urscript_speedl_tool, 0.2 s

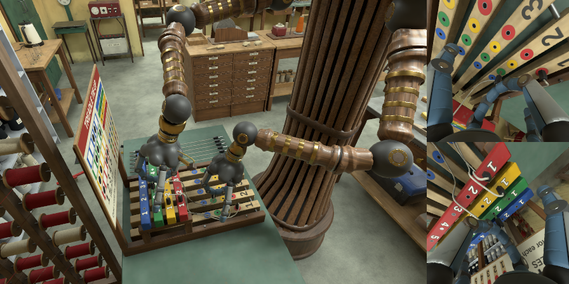R -206 625 563, -37 93 -10, -89 -38 -24, 0, tips 0 -6 165, 116 0 177, -1 8 166, -129 0 171. L -1 747 608, -36 93 -9, 90 37 24, 0, tips 0 7 165, 116 0 177, 1 -8 165, -115 0 177. Base. Camera 853, 0 63 77, 100 1 0

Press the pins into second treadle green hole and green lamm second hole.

speedl(in_tool([0.004, 0.016, -0.051, 0.00, 0.00, 0.00]), a=5) # right
rq_move(255) # right
set_thumb([0.000, -0.001, 0.006]) # right
set_index([0.000, 0.000, 0.000]) # right
set_middle([0.001, 0.004, 0.005]) # right
set_ring([0.000, 0.000, 0.000]) # right
speedl(in_tool([0.000, -0.001, 0.002, 0.00, 0.00, 0.00]), a=5) # left
rq_move(255) # left
set_thumb([0.000, 0.000, 0.000]) # left
set_index([0.000, 0.000, 0.000]) # left
set_middle([0.000, 0.000, 0.000]) # left
set_ring([0.000, 0.000, 0.000]) # left
set_base([0.000, 0.000, 0.00])
